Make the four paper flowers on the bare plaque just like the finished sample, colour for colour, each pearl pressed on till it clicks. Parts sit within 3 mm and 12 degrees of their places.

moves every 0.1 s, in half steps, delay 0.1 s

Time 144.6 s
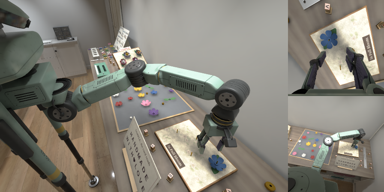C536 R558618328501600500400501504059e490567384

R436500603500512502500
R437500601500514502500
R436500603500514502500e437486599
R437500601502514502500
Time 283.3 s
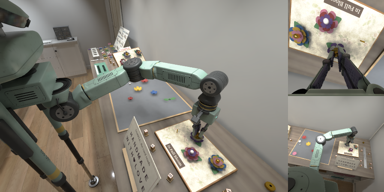C536 R555621345500600500433500574011e485571402

R500508500
R498512500
R500518500
R500522500
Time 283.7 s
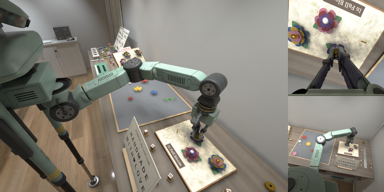C536 R555623345500600500433500574011e486572402

R500526500
R500530500
hold
hold
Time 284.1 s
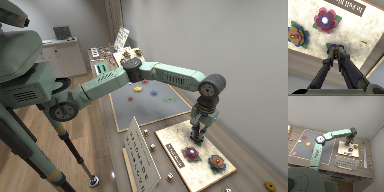C536 R555624345501600500433501574011e486572402

R502514500
R502502500
R500498500
R500498500
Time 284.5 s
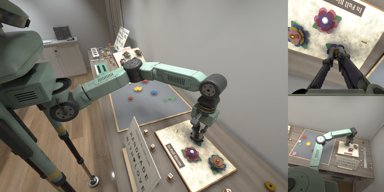C536 R555624345500600500433500574011e486572402

hold
hold
R500498500502500500511
hold
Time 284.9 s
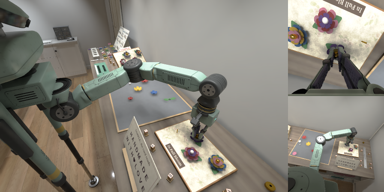C536 R555624345500600500433500574011e486572402

hold
hold
hold
hold
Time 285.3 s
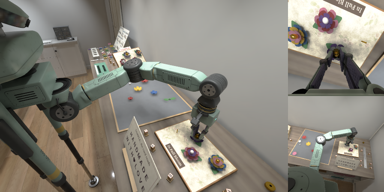C536 R555623345500600500433500574022e486572402

hold
hold
hold
R500490500
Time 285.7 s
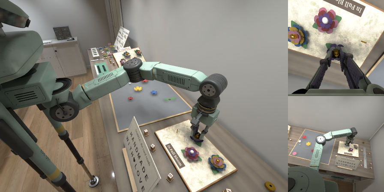C536 R555623345500600500433500574022e486572402

R500478504
R496466522500504500500
R490464543500506500518
R483474573500512500500
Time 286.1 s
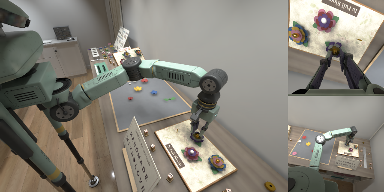C536 R555618348500600501434500575022e485570402

R479488595500518500500
R476498608500520500500
R474500610500520502500
R474502614500522502500
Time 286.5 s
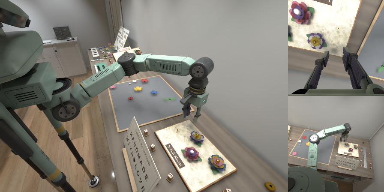C536 R550616367501600500444500583040e477569415

R476504612500522500500
R476504614500522500500
R474502614500522502500
R474502614500522502500
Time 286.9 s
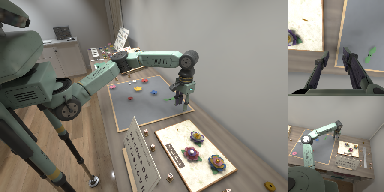C536 R545616391501600500457500590040e466571428

R474504610500522500500
R474506608502520500500
R476510606502520500500
R480520593502518500500
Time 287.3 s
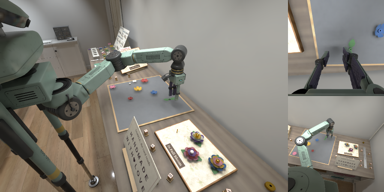C536 R540617413500600500471500596040e456573437

R484530571500516500500
R493532537500510500500
R497526516
R500514500
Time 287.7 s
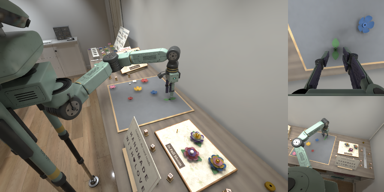C536 R537623426500600500481500598040e449576442

R500506500
hold
R500500500
R500502500
R500510500
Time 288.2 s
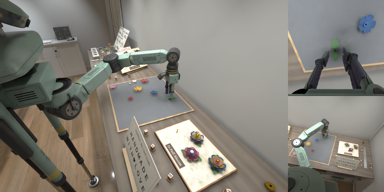C536 R537624426500600500481500598040e449577443

R500522500
R500532500
R500532500
R500526500
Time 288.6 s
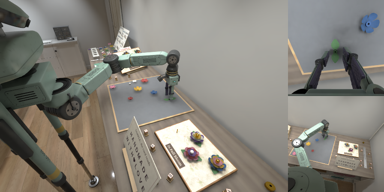C536 R537628426500600500481500598040e449579443

R500516500500502500500
R500508500
hold
hold
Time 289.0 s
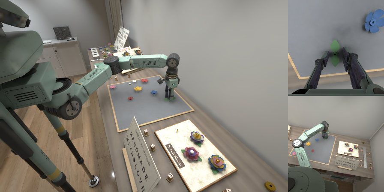C536 R537632426500600500481500598040e449581443

R500500500500500500477
hold
hold
hold
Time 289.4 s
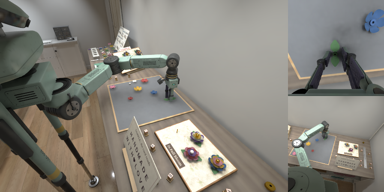C536 R537632426500600500482500598029e449581443

hold
hold
R500494500
R500486500
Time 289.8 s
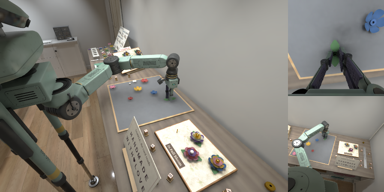C536 R537632426500600500482500598019e449581443

R500476500
R500468500
R500466500
R500472500
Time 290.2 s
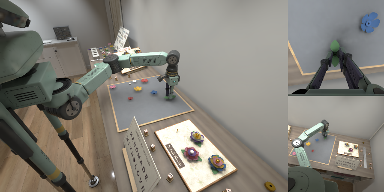C536 R537627426500600500482500598019e449579443

R500482500
R500492500
hold
hold
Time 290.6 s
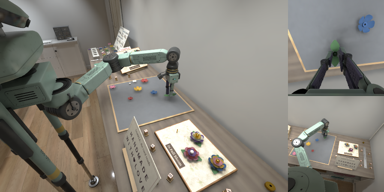C536 R537623426500600500482500598019e449577442

R499498490
R500492478500502500500
R500484456500506500500
R500480438500508500500
R498476415500512502500
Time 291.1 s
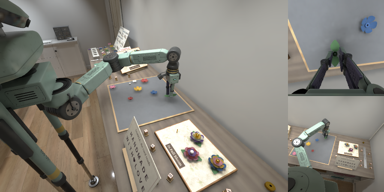C536 R537622422500600500483500599019e450576442

R497476401500514502500
R498480393500514500500
R498488389500514500500
R498494391500514500500
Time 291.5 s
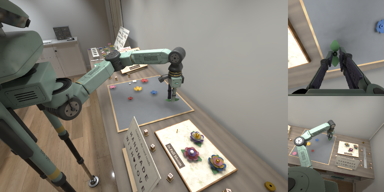C536 R536617402500600500492500600019e455573438

R498498387498514500500
R498498393498514500500
R498500393498514500500e542490460
R497502397500514500500
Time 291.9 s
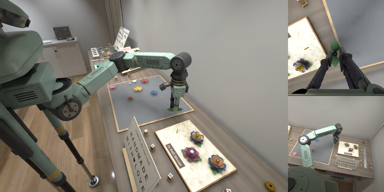C536 R536617380500600500502500600019e463571431

R496506407500512500500
R497508421498510500500
R499512442498508500500
R499516466
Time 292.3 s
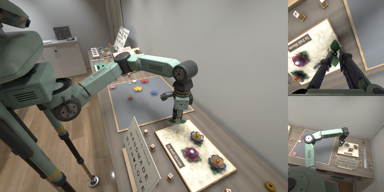C536 R535617361500600500511500599019e471570423

R500516482
R500510496
R500504498
hold
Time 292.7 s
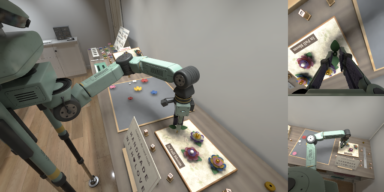C536 R535620356500600500513500599019e474571421

hold
R500508502
R498514502
R498514500
R500508500
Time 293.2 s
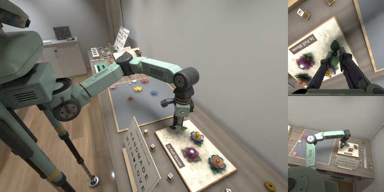C536 R535622356500600500513500599019e473572421

R502508500
R502510500
R500518500
R500526500
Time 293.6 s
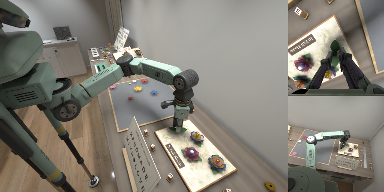C536 R535624356500600500513500599019e474573421

R500528500
R500522500
R500512500
hold
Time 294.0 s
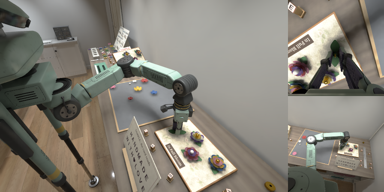C536 R535629356500600500513500599019e474576422

hold
hold
R498500500500500500513
hold
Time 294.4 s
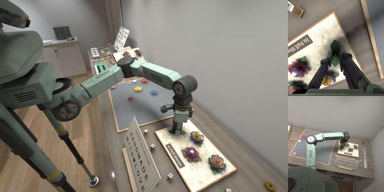C536 R535629356500600500513500599019e474576422

R500500500
hold
hold
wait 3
R500490500
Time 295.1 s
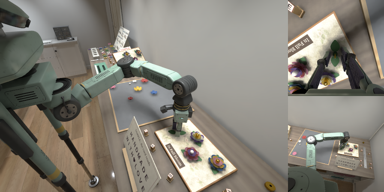C536 R535629356500600500513500599032e474576422

R500476502
R499458506
R495448516500500500537
R486456543500492502500
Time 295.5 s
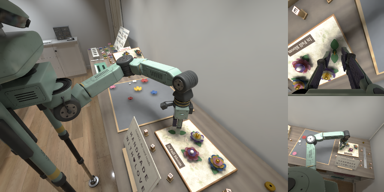C536 R535623357500600500513500599032e473574422

R479468572500484500500
R471484596500476500500
R468492606500474500500
R466500609500472502500
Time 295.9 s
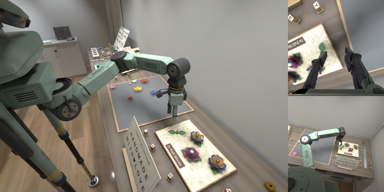C536 R530617372500600500500500600057e465570429

R466502609500472502500
R466500611502472502500
R468498610502472500500
R468500610502472500500
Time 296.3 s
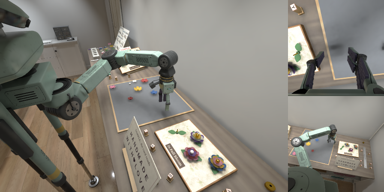C536 R523617395500600500480500598069e449571441

R466502611500472500500
R466500613500472500500
R466500611500472500500
R466500609502472502500
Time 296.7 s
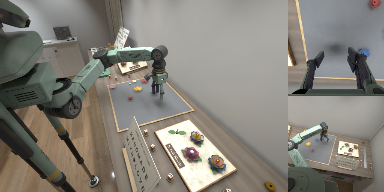C536 R516617418500600499461501592069e434573448

R466500609502472502500
R468500612502470500500
R468500614500470500500
R468500610500472500500
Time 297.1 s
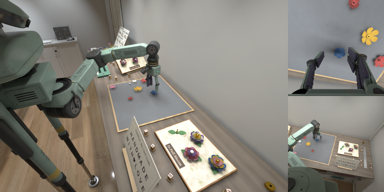C536 R509617440500600500443500582069e422573451

R466500611502472500500
R466500611502472500500
R466500611502472500500
R466502611502472500500
